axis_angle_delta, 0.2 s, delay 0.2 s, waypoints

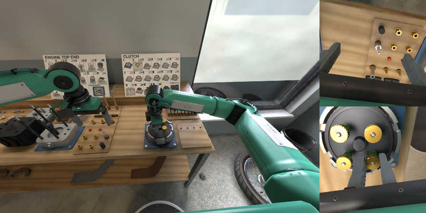R 498 -8 89, 1 0 -100, -99 -16 -1, 23. L 452 250 201, 1 0 -100, 2 100 0, 110. Base. Camera 140 -4 548, 76 -5 -65, -7 -100 0

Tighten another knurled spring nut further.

right position: 0.0 0.1 0.2; rotation: -0.01 0.02 1.00 24.3; gripper: 3.0
left position: 0.0 0.0 0.0; rotation: -0.29 0.06 0.96 0.8
base: 0.0 -0.1 0.0
